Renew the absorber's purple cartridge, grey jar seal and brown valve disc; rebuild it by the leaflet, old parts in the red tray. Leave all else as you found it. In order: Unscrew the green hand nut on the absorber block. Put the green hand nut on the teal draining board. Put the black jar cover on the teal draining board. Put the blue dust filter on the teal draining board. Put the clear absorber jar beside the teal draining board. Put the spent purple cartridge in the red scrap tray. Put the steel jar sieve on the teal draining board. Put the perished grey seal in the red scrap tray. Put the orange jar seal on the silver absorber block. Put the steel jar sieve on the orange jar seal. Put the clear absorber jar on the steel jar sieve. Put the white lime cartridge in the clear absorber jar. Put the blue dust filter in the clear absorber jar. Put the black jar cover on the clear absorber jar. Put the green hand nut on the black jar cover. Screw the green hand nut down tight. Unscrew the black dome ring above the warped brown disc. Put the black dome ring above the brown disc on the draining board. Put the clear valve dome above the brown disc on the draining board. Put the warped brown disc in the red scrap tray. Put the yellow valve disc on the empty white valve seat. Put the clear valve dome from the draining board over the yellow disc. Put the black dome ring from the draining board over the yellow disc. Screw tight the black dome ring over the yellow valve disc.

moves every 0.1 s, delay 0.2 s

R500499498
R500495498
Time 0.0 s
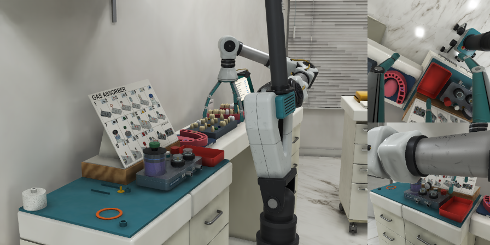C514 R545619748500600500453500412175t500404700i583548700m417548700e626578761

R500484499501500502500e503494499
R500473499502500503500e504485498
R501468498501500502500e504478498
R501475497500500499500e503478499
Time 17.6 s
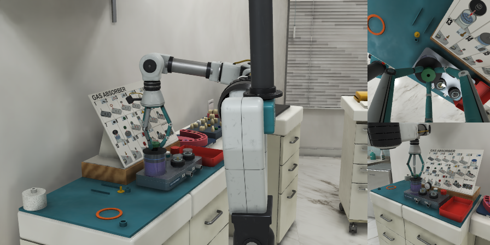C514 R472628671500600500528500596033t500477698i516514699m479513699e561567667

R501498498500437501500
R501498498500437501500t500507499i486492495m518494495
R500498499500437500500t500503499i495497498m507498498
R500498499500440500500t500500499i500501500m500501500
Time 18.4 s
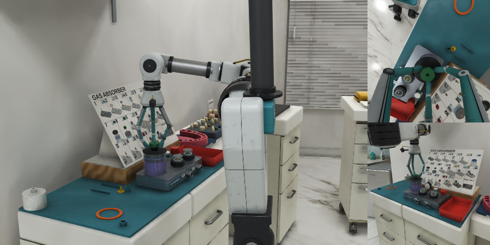C514 R472628671500600500409500540037t500473699i517514699m477513700e561566667

Rt500499499m498501500
hold
R501499499500503500500
R501498499500521500500
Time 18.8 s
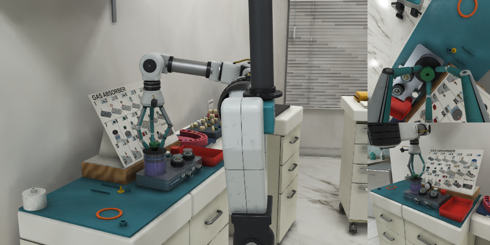C514 R472628671500600500407500537043t500472698i520516699m475515700e561566667

R501498500500543500500
R501498500500558500500t500500501i502501500
R501499500500564500500i504500500
R501499499500565500500i504499500
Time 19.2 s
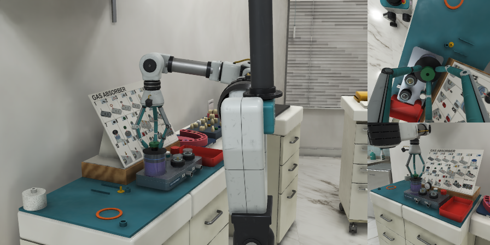C514 R472628671500600500424500565043t500472698i520516699m474515700e561566667

R501498499500565500500t500499500i503499500
R501499499500565500500
R501499499500566500500
R500498498501566500500i501499500
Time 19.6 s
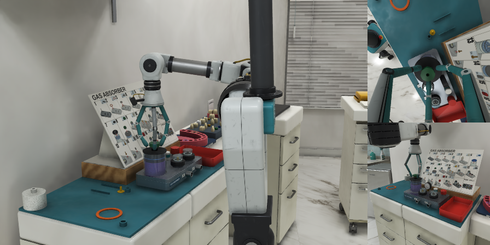C514 R473628671500600500495500600045t500471699i525515699m474515700e561566667

R501498498501566499500t500500501
R501498498500565500500
R500499499500565500500
R501499499500566500500
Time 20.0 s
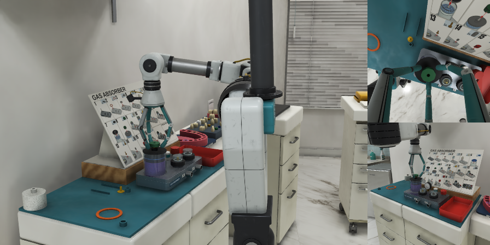C514 R473628671500600500570500572046t500471700i526514699m474515700e561566667

R501499498500566500500
R500498498501566500500
R501498498501565500500
R501498498500565500500
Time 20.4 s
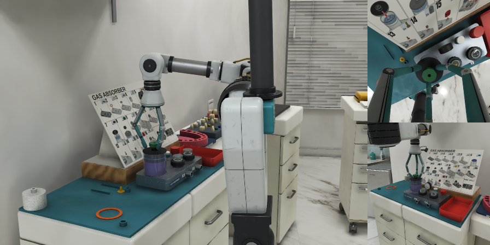C514 R472628671500600500600500498046t500471700i526514699m474515700e561565667

R501499499500566500500
R501499499500566500500
R500499499500566500500
R500498498500565500500
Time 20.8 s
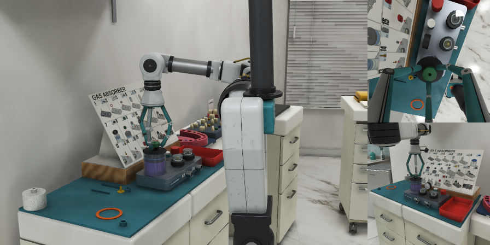C514 R473628671500600500567500425046t500471700i526514699m474515700e561565667

R501498498500565500500
R501498498500566500500
R501498499500566500500
R501499499500566500500
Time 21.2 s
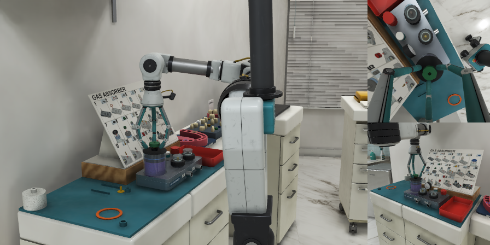C514 R472628671500600500491500400046t500471700i526514699m474515700e561565667

R501499499500565500500t500503500i498499500m502499500
R501499499500565500500t500506500i496498500m505497500
R500498498500563500500t500506500i496498500
R500498498500545500500t500506500i496498500m505497500
